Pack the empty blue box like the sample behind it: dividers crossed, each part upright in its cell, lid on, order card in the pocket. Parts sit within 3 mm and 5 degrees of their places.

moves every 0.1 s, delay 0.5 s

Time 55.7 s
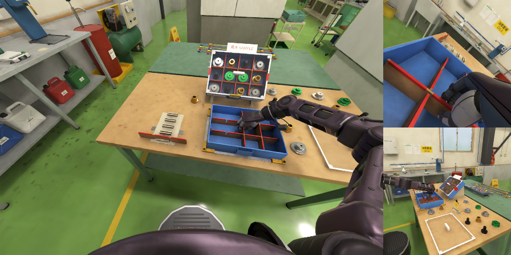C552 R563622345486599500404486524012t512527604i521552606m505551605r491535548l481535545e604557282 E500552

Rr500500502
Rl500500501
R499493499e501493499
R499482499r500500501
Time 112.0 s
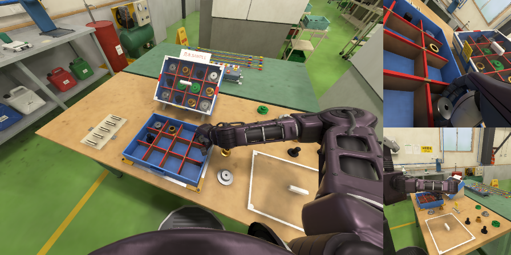C552 R513622332499599512450489586040t512513605i521565605m505565605r492534550l482533545e589558298 E500552

R515451497500505500500e516467486
R529459495500509500500t500506500i500495500m500495500e525472476
R543476493500512500500e532485466
R552492491500514501500i500495500m500496500e535498458
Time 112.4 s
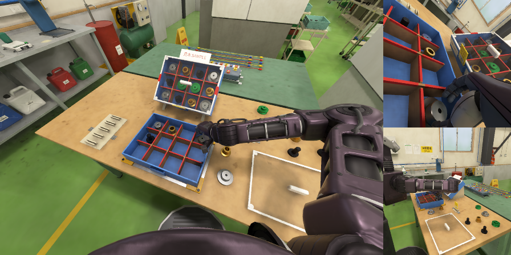C552 R514611332499599512450489586040t512513605i520565605m505565605r492534555l482533549e591553297 E500552

R556503491499516501500t501506499m500497499
R556507491499516500500t501500500i501500500m500499500
R556508491500516500500t500499500i501500500
R556508491500516500500t500499500
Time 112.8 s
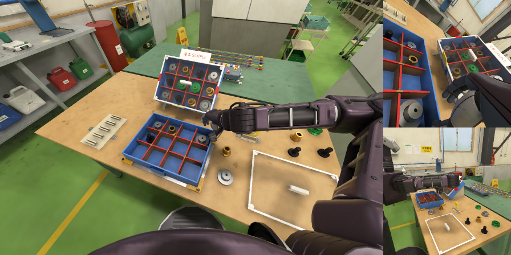C552 R524598330499599513459488590032t512517605i520562605m505561605r492534555l482533550e599543289 E500552

R556507491500516500500
R555507491500516500500i499500500
R555507492500516500500
R556508492500516501500
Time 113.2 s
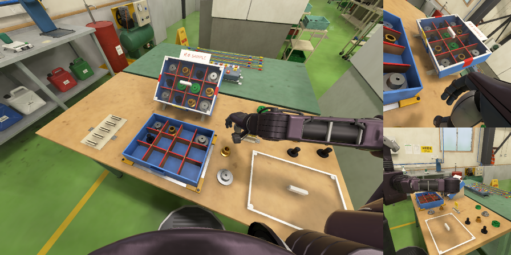C552 R547601327501599512479488597028t513519604i520560605m505559605r492534555l482533550e611547270 E500552

R556508492500516501500
R556508491499516500500e500507462
R556507492499516500500e500507467
R555507492500516501500e498507472
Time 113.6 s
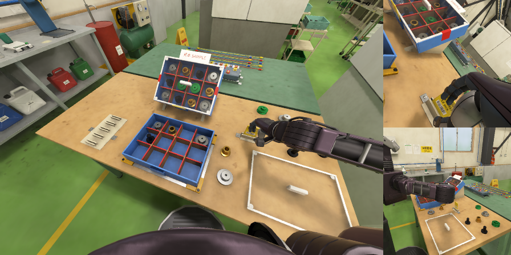C552 R569604324502599512501488599028t513519604i520560605m505559605r492534555l482533550e617551250 E500552

R553508492500516500500
R548510492500514500500
R537511495500511500500
R524511497500507500500
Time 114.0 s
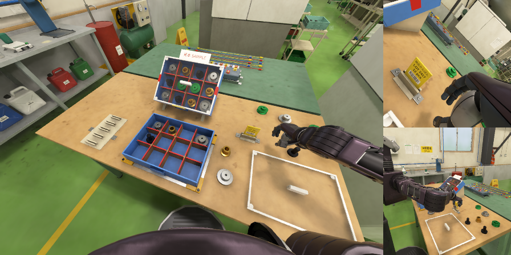C552 R592606320503599510523489597028t513519604i520560605m505559605r492534555l482533550e618553235 E500552

R511508499
hold
hold
R499499500500501500500
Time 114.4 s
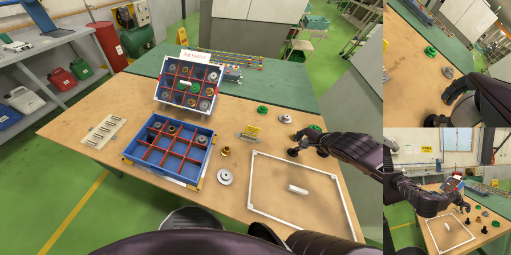C552 R612611317504599510542489590028t513519604i520560605m505559605r492534555l482533550e617554228 E500552

hold
hold
R499507502
R499515503t500504500i500495500m500495500
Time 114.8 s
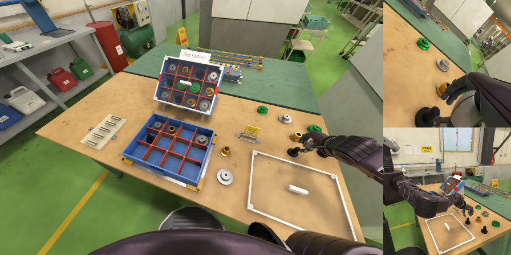C552 R614613317504599510543489589028t513519604i520560605m505559605r492534555l482533550e617554228 E500552

R499519502
R499518501t500504500i500495500m500495500
R499511500t500504500i500495500m500495500
R499504500i500495500m500499500
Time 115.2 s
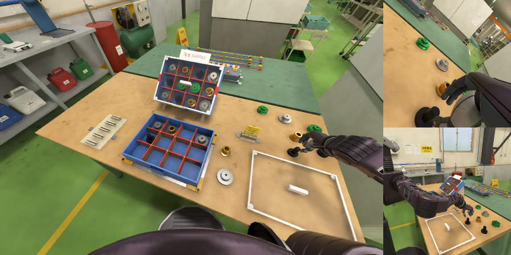C552 R614613317504599510544489589028t513519604i520560605m505559605r492534555l482533550e618554228 E500552

Rt500503500i500495500
Rt500502500i500499500m500497499
Rt500507498i500497499m500494498r500500499l500500499
Rt501510497i499495498m500493497r500500497l500500498
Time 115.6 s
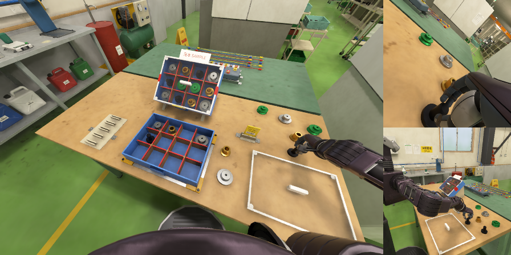C552 R614620317504599509544490589017t513524604i520554605m505554606r492534555l482533550e618554231 E500552

hold
Rt501510497i499495498m499493498r500500498l501500498
Rr500500498l501501498
Rr500500498
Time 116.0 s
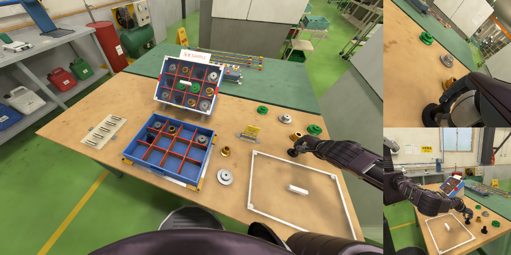C552 R614620317504599509544490589015t513525605i520552606m506553606r492534555l482533549e618554231 E500552

Rr500500498l500500498
R499500501
Rr500500498l500500498
hold
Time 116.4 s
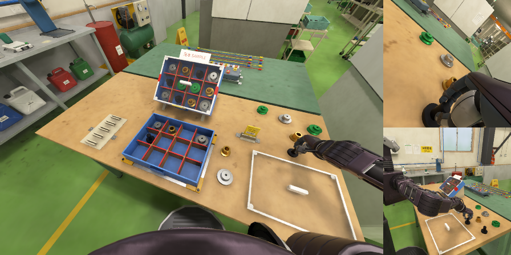C552 R614620317504599509544490589013t513526604i520551605m505552606r492534551l483533546e618554231 E500552

hold
R500489500t500511497r500501499l500501499
R500475500
R499457500e498503486
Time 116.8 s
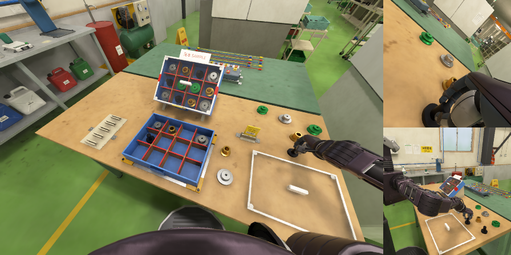C552 R614620318504599509544490589013t514525604i520551605m505552606r492534549l482533544e618554232 E500552

R497446501
R490443505t500513496i499494498m500493497r499501499l500501499
R481450511500499500500t500514495i499493498m500492496
R468469522500498500500t500515495
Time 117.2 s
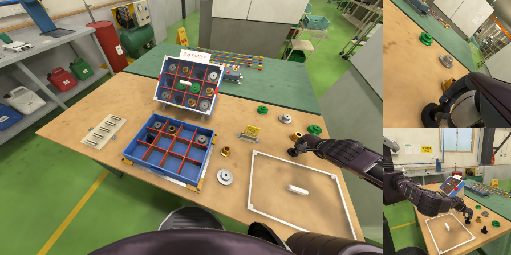C552 R614614318504599509544490589013t514526604i520551605m505552606r492534548l482534543e618553230 E500552

R456487531500497499500m500492497r500501500
R449499535
R447502535500498500500
R447502534500498500500
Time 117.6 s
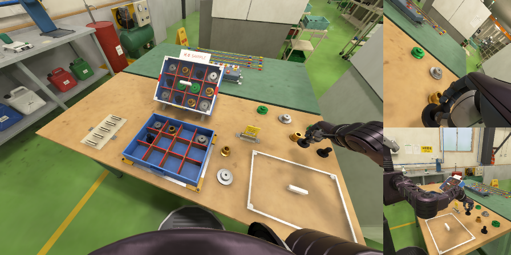C552 R611596320504599510544489589013t514526604i520551605m505552606r491535547l482535543e618553229 E500552

R448501534500497500500
R448500533e480490558
R448501532500497500500e477489554
R446501530500496500500e473490552
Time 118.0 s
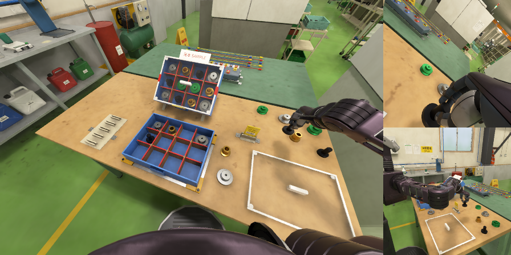C552 R591593334505599510541489591012t513526604i520550605m505552606r491536547l482535542e617549248 E500552

R444501527500496500500e469487549
R442500522501495501500e465479545
R441500517501493500500e462474540
R440500510501491500500e463480534
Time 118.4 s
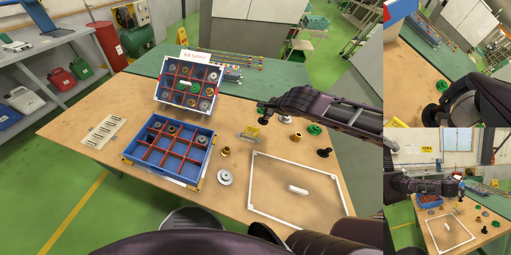C552 R573594345504599509538490592012t513526604i520550605m505552606r491536547l482535542e610545272 E500552

R439501504500490500500e464488530
R439501497500488500500e463487526
R440501490500487500500e464488522
R441500482500486500500e468492518
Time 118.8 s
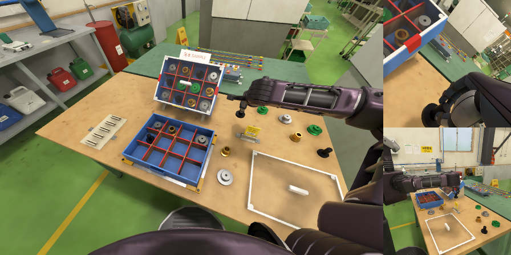C552 R548595355503599510530490595012t513526604i520550605m505552606r491536547l482535542e597538290 E500552

R442500476500485501500e470499516
R445501471500484501500e469492513
R448501467500484500500e467487511
R451501464500484500500e467488509
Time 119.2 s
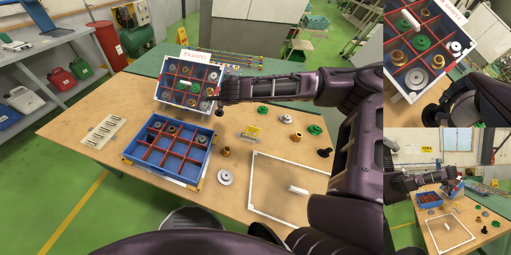C552 R527596355502599510516490598012t513526604i520550605m505552606r491536547l482535542e582532301 E500552

R451501461500483500500e467493509
R452501460500483500500e463488507
R453501459500483500500e460488505
R453501459500483500500e459493504
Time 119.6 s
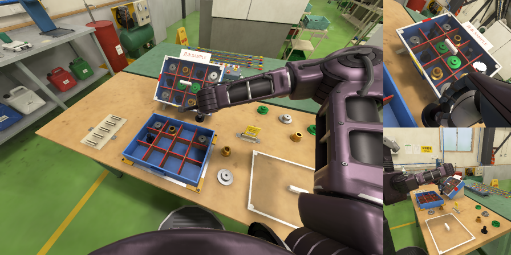C552 R505596345500599510496490599012t513526604i520550605m505552606r491536547l482535542e569529307 E500552

R453501460500484501500e460499504
R453501460500484501500
R456503462500484500500
R467508471500488500500
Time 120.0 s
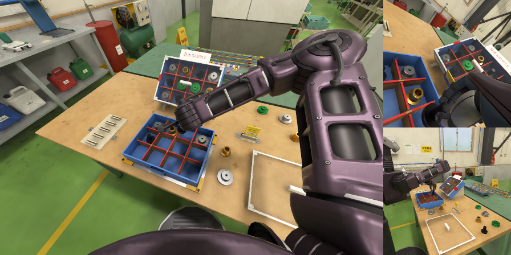C552 R484597328497599510470489595012t513526604i520550605m505552606r491536547l482535542e554525310 E500552

R479512482499492500500
R491510492
R497504497
hold
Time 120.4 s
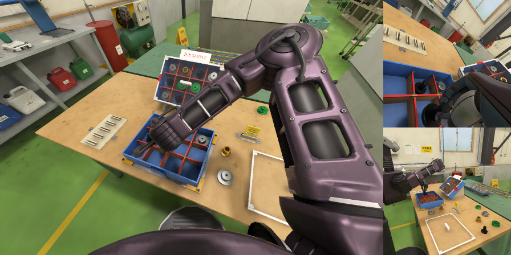C552 R467598313495599510451489586012t513526604i520550605m505552606r491536547l482535542e538526312 E500552

hold
hold
hold
hold
